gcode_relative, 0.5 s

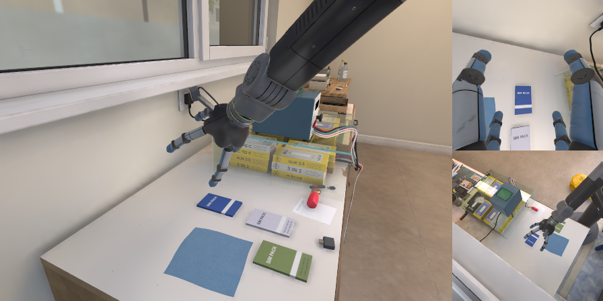R 643 238 192, 67 27 -69, 19 -96 -20, 150, tips 0 -86 147, 86 0 147, 0 86 147, -86 0 147. Camera 87 384 424, 87 -31 -38, -33 -94 1

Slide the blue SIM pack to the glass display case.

G91 G1 X4.7 Y-12.8 Z-52.7 A-17.2 B1.7 C28.0 S150.1
